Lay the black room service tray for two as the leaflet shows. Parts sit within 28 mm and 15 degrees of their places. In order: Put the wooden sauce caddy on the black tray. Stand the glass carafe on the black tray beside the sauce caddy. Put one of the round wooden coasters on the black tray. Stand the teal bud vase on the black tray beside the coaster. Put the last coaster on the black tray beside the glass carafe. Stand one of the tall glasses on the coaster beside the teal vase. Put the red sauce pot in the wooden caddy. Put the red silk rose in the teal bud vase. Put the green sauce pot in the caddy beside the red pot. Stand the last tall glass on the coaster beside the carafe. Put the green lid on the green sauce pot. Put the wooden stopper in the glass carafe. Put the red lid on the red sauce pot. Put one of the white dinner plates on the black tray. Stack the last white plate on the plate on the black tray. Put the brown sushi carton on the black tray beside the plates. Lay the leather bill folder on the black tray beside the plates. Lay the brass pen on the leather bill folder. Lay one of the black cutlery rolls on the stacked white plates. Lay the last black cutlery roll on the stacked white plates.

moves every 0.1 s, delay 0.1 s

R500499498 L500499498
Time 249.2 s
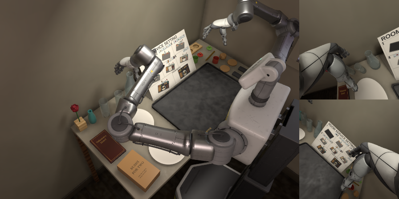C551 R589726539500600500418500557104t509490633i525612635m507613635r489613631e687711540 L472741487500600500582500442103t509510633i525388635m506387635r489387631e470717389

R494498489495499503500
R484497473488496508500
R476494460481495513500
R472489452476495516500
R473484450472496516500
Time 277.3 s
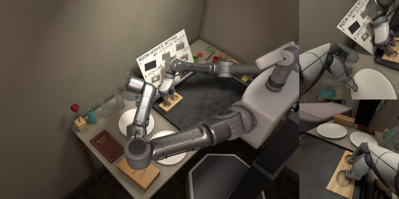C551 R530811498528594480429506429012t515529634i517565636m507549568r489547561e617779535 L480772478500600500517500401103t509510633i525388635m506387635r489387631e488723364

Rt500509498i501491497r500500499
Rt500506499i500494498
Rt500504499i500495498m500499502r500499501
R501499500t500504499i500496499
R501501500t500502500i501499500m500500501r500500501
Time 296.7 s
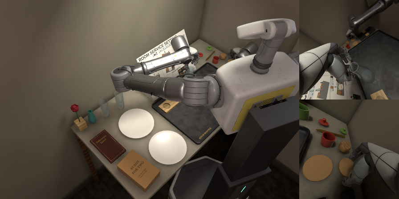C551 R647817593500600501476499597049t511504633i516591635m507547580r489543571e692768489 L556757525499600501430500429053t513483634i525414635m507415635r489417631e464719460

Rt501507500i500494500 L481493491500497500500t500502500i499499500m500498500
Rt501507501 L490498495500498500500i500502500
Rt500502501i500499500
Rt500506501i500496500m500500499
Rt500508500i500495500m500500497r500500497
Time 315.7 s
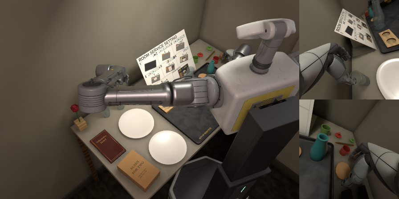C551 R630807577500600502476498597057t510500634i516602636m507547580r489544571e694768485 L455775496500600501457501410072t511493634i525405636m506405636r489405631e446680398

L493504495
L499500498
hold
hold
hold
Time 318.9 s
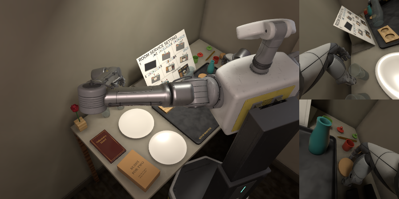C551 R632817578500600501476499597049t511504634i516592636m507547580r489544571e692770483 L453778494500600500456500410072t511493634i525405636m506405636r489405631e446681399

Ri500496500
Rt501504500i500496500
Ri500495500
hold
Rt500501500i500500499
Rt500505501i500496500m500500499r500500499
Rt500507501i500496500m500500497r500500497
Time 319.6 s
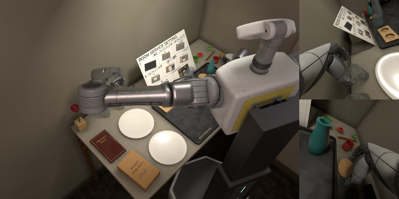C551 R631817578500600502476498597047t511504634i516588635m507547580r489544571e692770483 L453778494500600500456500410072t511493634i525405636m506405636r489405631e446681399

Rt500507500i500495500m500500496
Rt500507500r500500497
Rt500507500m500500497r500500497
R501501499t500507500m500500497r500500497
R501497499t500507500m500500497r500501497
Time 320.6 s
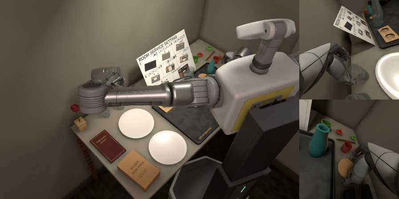C551 R631810577500600502476498597045t511506634i516587636m507547572r489545564e695769484 L453778494500600500456500410072t511493634i525405636m506405636r489405631e446681398

R489483463t500506500
R483491454
R477497450
R471500452
R464503457
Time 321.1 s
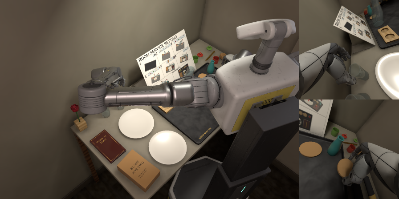C551 R623804556500600503476497597045t511506634i517587636m507548572r489545564e692774472 L453778494500600500456500410072t511493634i525405636m506405636r489405631e446681398

R459504463e472514489
R455504472
R450503479
R447503488
R446503494
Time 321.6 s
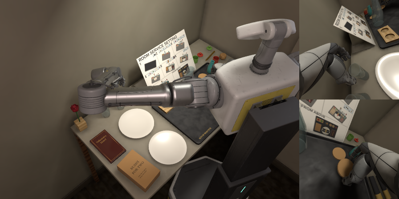C551 R599806541500600502476498597045t511506634i517587636m507548572r489545564e674781469 L453778494500600500456500410072t511493634i525405636m506405636r489405631e446681399

R449503500e457503515
R455504503e467497523
R469509504e483494524
R483513503e493496515
R494516501e498499504
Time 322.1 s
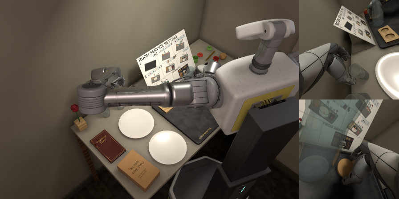C551 R577810542500600502476498597045t511506634i517587636m507548572r489545564e659781478 L453778494500600500456500410072t511493634i525405636m506405636r489405631e446681398

R500515499
R502509499
hold
R501500500
hold
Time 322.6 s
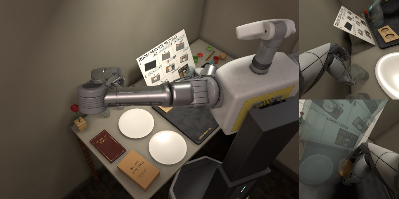C551 R576815542500600502476498597045t511506634i517587636m507548572r489545564e660781477 L453778494500600500456500410072t511493634i525405636m506405636r489405631e446681398

Rt500505500i500496499 L501500499t500497500i500501500m500502500r500501500
R501501499t500502500i500499500 L501509499t501494500i500504500m500505500r500505500
R501503499t500499500i500501500 L502520499
R501503499 L502525499t501495500i500504500m500505500r500505500
R501500500t500499500 L501523499t501496500i500505500m500505500r500505500
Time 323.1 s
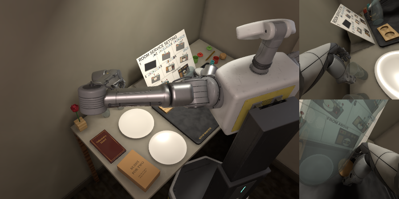C551 R575815542500600502476498597047t511505634i517589636m507548572r489545564e660781477 L453785494500600500456500410062t512487634i525409636m506410636r489410631e446685400

R502490499t500498500i500501500 L501518499t501496500m500505500r500505500e498511508
R502478499t499496500i500503500 L501513499t501496500i500505500m500505500r500505500
R502471500t499494500i500508500m500500503r500499502 L502505500t501496500i500505500m500505500r500505500
R502473500t499496500i500509500m500499505r500499504 Li500505500m500505500r500505500
R501483500t500499500m500500506r500499505 Lt501497501i500505500m500505500r500505500
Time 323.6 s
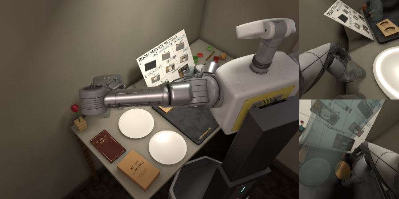C551 R576806542499600502476498597056t510500634i517596636m507547574r490544566e659780478 L453791494500600500456500410049t513482634i525417636m506418636r489418632e445688402

Rt500502500m500500505r500500505 L501499499t500502500i500505500m500506500r500505500
Li500505500m501500500r500505500
R501499499t501502500m500500502 L501499499t500495499i500502499m500501499
Lt501485498i500503499m500501499
Lt502479497i499506499m500505499
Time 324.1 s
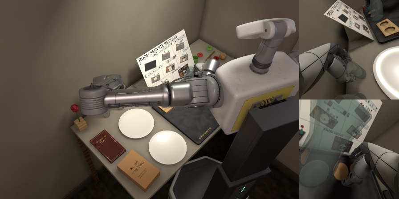C551 R576804542500600502476498597054t511502634i517598636m507547580r489544571e658780479 L453791494500600500456500410046t513481634i525420635m506419635r489424631e445688402

Lt501482497i499509498m500506498
Lt501483497i499511498m500508498r500502500
Lt501484497m500509498
Lt501484497m500508498
R501497500 L502497500t501483497
R502488500e498500508 L501487499t501483497
R502477501500499500500 L503476500t501483497
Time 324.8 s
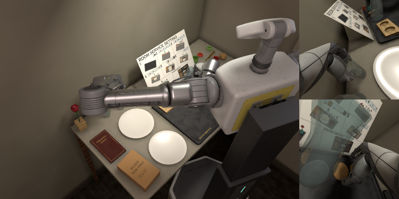C551 R576803542500600502476498597054t511503634i517598636m507547580r489544571e658780480 L453791494500600500456500410044t514480634i525420635m506419635r489426631e445687401

R504463503500498500500 L515467506t501483497
R507452507500496500500 L528463512t501483497
R513451514499493500500e500487529 L537461515t501483497
R519456522499490500500e509484534 L539461516t501483497
R525468531500486500500 L539460517t501483497
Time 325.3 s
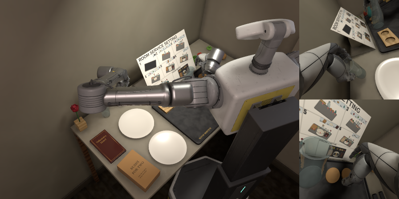C551 R579783547500600502469498595054t511503634i517599636m507547580r489544571e658775492 L463773499500600500456500410044t514480634i525420635m506419635r489426631e446680400

R530480537500483500500 L539460516t501483497
R532493539500482500500 L539459516t501483497
R533504539500482500500 L540460516t501483497
R532516538500482500500 L540461516t501483497
R531524537500482500500 L540463517t501483497e499500524
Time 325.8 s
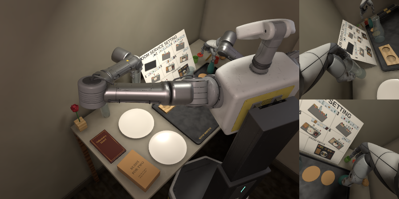C551 R594778566500600501441499581054t511503634i517599636m507547580r489544571e677766502 L483753508500600500456500410044t514480634i525420635m506419635r489426631e446678406

R530528537500483500500 L543469518t501483497e499504530
R530529536500483501500 L547475520t501483497e499509536
R529529535500484501500 L550482521t501483497
R527528533500485500500 L552487522t501483497
R524525529500487500500 L552490522t501483497
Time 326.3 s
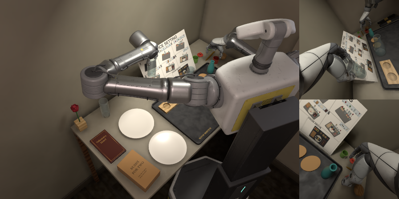C551 R609792585500600500419500559054t511503634i517599636m507547580r489544571e688756509 L507740518500600500456500410044t514480634i525420635m506419635r489426631e446684425

R521521524501489500500 L552490522t500483497
R516515518501491500500 L552490521t500483497
R513511513500493500500 L552491521t500483497
R507506507 L551491521t500483497
R503502502 L552491522t500483497e528508555
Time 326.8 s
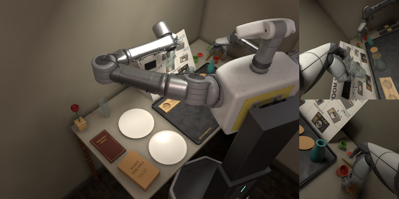C551 R617801596500600500410500544054t511503634i517599636m507547580r489544571e688751514 L533736530500600500456500410044t514480634i525420635m506419635r489426631e455692454

L552493521t500483497e531506553
L551498521t500483497e533507549
L546514519t500483497
L541526517501499500500t500483497
L535538514t500483497
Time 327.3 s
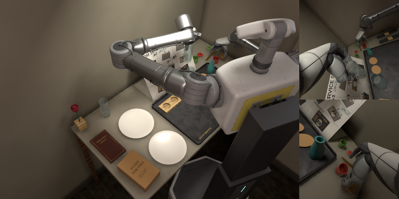C551 R618801596500600500410500544054t511503634i517599636m507547580r489544571e688751514 L559738542500600499456499410044t514480634i525420635m506419635r489426631e472698477

L532542512t500483497
L530544512t500483497
L530545512t500483497
L530545512t500483497
L530545512t500483497e531530510
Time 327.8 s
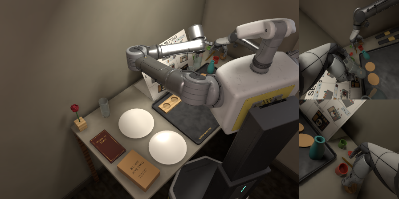C551 R618801596500600500410500544054t511503634i517599636m507547580r489544571e689751514 L577760549499600499457499410044t514480634i525420635m506419635r489426631e488716486

L529542512t500483497
L526538511t500483497
L519533507t500483497
L511528503t500483497
L503523501t500483496
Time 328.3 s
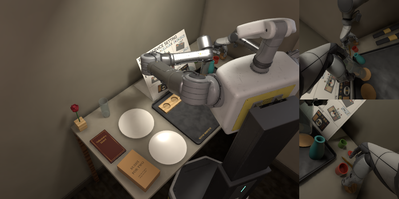C551 R618802596500600500410500544054t511503634i517599636m507547580r489544571e688751514 L590780555499600499457499410044t514480634i525420635m506419635r489426631e502728489

L500518499t500483496m501507498
L498510499t500483497
Lt500483497
Lt500483497
Lt500483497
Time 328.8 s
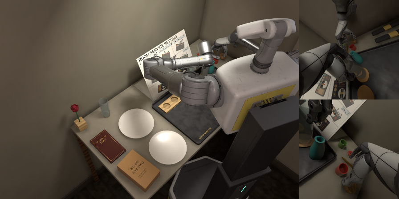C551 R618802596500600500410500544054t511503634i517599636m507547580r489544571e688751514 L591787556500600500457500410044t514480634i525420635m507419635r489426631e503731488

Lt500483497
Lt500483497
R499498498 L498498498t500483497
R498498498 L498498497t500483497
Lt500483497
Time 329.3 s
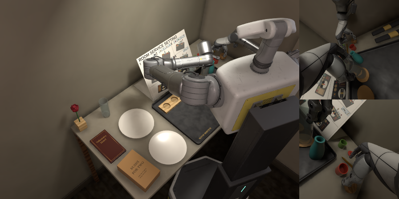C551 R618801596500600500410500544054t511503634i517599636m507547580r489544571e688751514 L591787556500600500457500410044t514480634i525420635m507419635r489426631e502731488

Lt500483497
Lt500483497
Lt500483497
Ri500501500m500500501 Lt500483497
Rt500498501i502504501m499500510r500499504 Lt500483497
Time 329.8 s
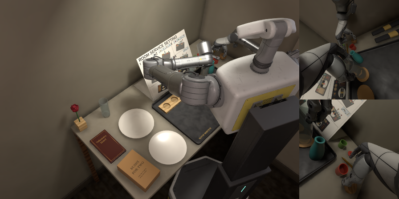C551 R617801596500600500410500544054t511503634i517599636m507547580r489544571e688751514 L590787555500600500457500410044t514480634i525420635m507419635r489426631e502731488

Rt499493500i505509500m498507531r499498523 Lt501483497
Rt498490499i507511499m498536549r498524552 Lt501483497
Rt498490499i506509499m500560543r498553555 Lt501483497
Rm501555522r500566534 Lt501483497
Rm502532504r501547509 Lt501483497
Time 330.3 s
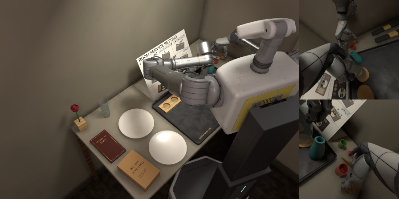C551 R617801596500600500410500544095t509491633i524612635m505592635r487578630e688751514 L590787555500600500457500410044t514480634i525420635m507419635r489426631e502731488

Rm501512499r501522499 Lt501483497
Rr500508498 Lt501483497
R499499498t501505501i500495501m500495500r500498499 L499500499t500490499i499505499m500504499
R499501498t501507501i500493501 L499501499t500499500i500501500m500501500
R499502498m500494500r500495500 L499501498t500501500i500499500m500499500r500499500
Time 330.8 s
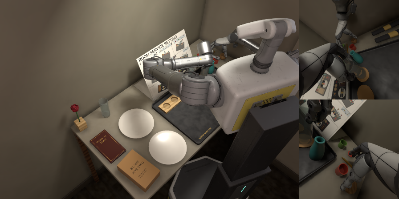C551 R617801596500600500410500544100t509493634i525609636m506609635r488610631e688751514 L590787555500600500457500410045t513481634i525420635m507419635r489426631e502732487

R500503498t501504500i500496500m500494500r500495500
R500503498t501503500i500497500m500494501r500495500 L499494498i500499500m500499500r500498500
R499503499t501504500i500497500m500494501r500495500 L499481499t500501500i500499500m500499500r500498500e497487506
R499502499t501504500i500497500m500495500r500495500 L494470496t499504500i500495500m500495500r500495500e490480506
R499501498t501504500i500497500m500496500r500495500 L483465490t499508500i500492500m500491500r500489500
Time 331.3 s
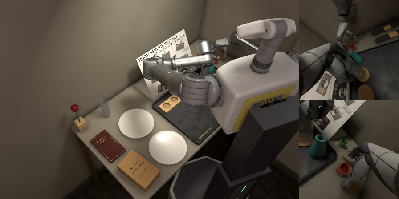C551 R617804596500600500410500544084t510500634i524602636m506600636r488602631e688752513 L590783555500600500457500410049t513482634i526417635m507417636r489424632e500727489

R499502498t501504500i500497500m500495500r500495500 L472464484t499505500i499494500m500494500r500487500
R499502498t501504500i500497500m500495500r500495500 L463465480
R499502498t501504500i500497500m500495500r500495500 L458468478
R500502498t501504500i500497500m500495500r500495500 L455470477e459475478
R500501499t501504500i500497500m500495500r500495500 L454475475e458475473
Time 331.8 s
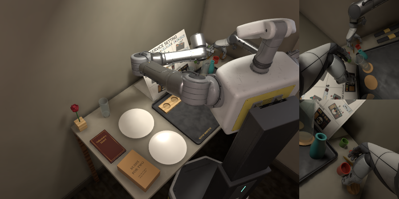C551 R617805596500600500410500544072t511506634i524597636m506592636r489594631e687752513 L573765547500600501457501410062t512488634i525411635m507410636r489410632e481717480

R500501499t501504500i500497500m500495500r500495500 L452482474
R500501499t501504500i500497500m500495500r500495500 L450490473
R500501498t501504500i500497500m500495500r500495500 L449496473
R499503498t501504500i500497500m500494500r500495500 L449500472
R499508499t501504500i500497500m500494500r500495500 L448501472
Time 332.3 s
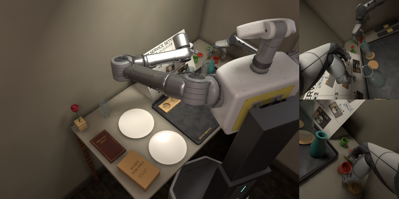C551 R617807596500600500410500544060t512512634i524593636m506584636r489586631e687753513 L549759534500600501457501410062t512488634i525411635m507410636r489410632e461709459

R500511499t501504500i500497500m500494500r500495500 L448500473e471478450
R500510499t501504500i501497500m500494500r500495500 L449501473
R500507499t501504500i501496499m500494499r500495500 L450501473
R500503499t501504500i500496499m500494499r500495500 L450501473
Rt501504500i500495500m500495500r500495500 L454500476
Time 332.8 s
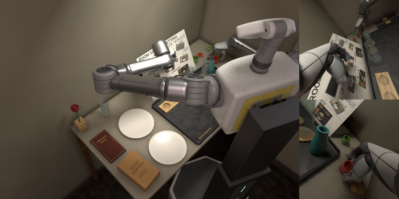C551 R617812596500600500410500544047t513518634i525587635m506575635r489578631e685754512 L522760520500600501457501410062t512488634i525411635m507410636r489410632e448697431

Rt500499500i500495500m501500500r500495500 L464499481
Ri500495500m500501500r500495500 L477499487
Ri500495500r500495500
Ri500496500r500495500 L499500498
Ri500496500r500495500
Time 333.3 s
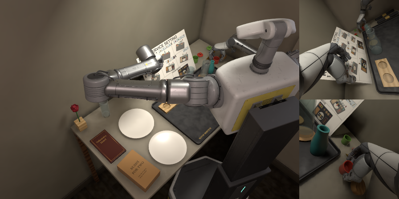C551 R617812596500600500410500544044t513518634i525580635m506575636r489570631e685754512 L508760513500600500457500410062t512488634i525411635m507410636r489410632e446691421

Ri500496500r500495500
Ri500496500r500495500
Ri500496500r500495500
Ri500496500r500495500
Ri500496500r500495500
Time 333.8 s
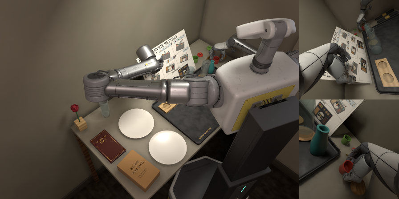C551 R617812596500600500410500544041t513517634i525574635m506575635r489563631e685754512 L508760513500600500457500410062t512488634i525411635m507410636r489410632e446691421

Rt501506500i500499500m500499500r500507500
Rt501511499i499498499m500497499r500509500
R501499499t501511499 L502499500
Rt501509499i499495499
R501500500t500509499i499493499m500497499
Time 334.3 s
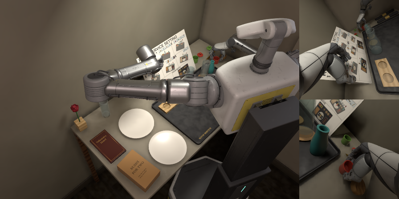C551 R617812596500600500410500544038t514520634i525575635m506574635r489569631e685754512 L509760514500600500457500410062t512488634i525411635m507410636r489410632e446691421

Rt500509499
R501499499t500511498i500492498m500495499r500498500
R501498499t500511498m500496499 L499500499
R501489499t500511498r500499500 L492500494
R498478498t500511498 L481500488
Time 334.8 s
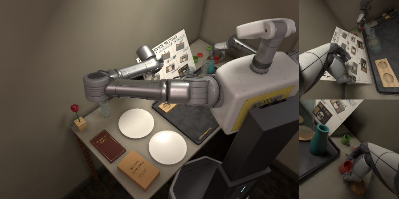C551 R617811596500600500410500544037t514520634i525573635m506573635r489568631e686753512 L508760514500600500457500410062t512488634i525411635m507410636r489410632e445690420

R484471491501497500500t500511498 L467499481
R467471483500495500500t500512498 L456500475
R457472479500494500500t500513498m500496499 L450500473
R454472477500493500500t500515498i498492498 L449500473
R455472476500493500500t501516498i498491498m500495499 L450500474
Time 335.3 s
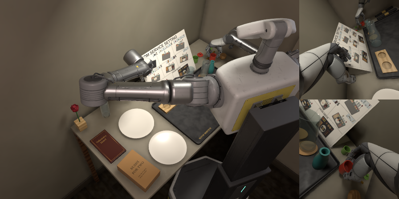C551 R604798589500600501407500538037t514520634i526573635m506573635r489568631e682752515 L488760503500600501457501410062t512488634i525411635m507410636r489410632e446676402

R457473475500493500500t500516498 L451500474499500500500
R458473473499493501500t500515498 L451500474
R458473470499492501500t500515497 L451500473
R458475468500492501500t500515497 L451500473
R459479466500492500500t500515497 L451500473
